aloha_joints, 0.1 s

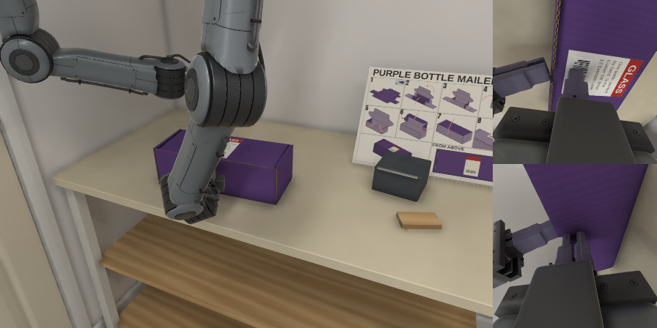R joints -15 2 -52 49 39 42 113, 269 -4 89, 91 40 -13, -14 -1 -99, 8. L joints 1 10 -56 89 11 -76 139, 318 5 120, 18 1 -98, 98 7 18, 0. Torso joints 762. Base. Camera -466 -482 567, 79 40 -47, 44 -90 -3
[0.017, 0.174, -0.973, 1.558, 0.197, -1.330, 2.434, 0.00, -0.270, 0.038, -0.899, 0.854, 0.679, 0.740, 1.973, 0.09, 0.762, 0.000, 0.000, 0.000]

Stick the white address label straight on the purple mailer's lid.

[0.007, 0.176, -0.982, 1.557, 0.199, -1.331, 2.434, 0.00, -0.268, 0.041, -0.902, 0.860, 0.678, 0.732, 1.973, 0.10, 0.762, 0.000, 0.000, 0.000]
